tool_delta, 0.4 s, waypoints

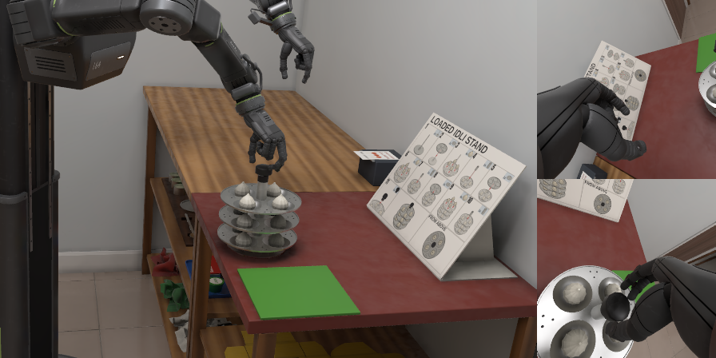R 39 504 1521, -9 99 5, 87 10 -48, 41, tips 13 10 104, 20 69 106, 5 59 101, -9 34 55, -18 33 50. L 97 352 1735, 0 100 0, -87 0 50, 25, tips 12 -13 104, 13 -65 105, 5 -37 62, -8 -34 56, -18 -33 50. Base. Camera 703, 3 33 94, 100 -9 0

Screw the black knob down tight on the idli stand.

R500501509491493390506t500500500i500500500m501511504r500500500l500500500 L499498501500500500501t500500500i500501500m500500500r500500499l500500500 B500500500
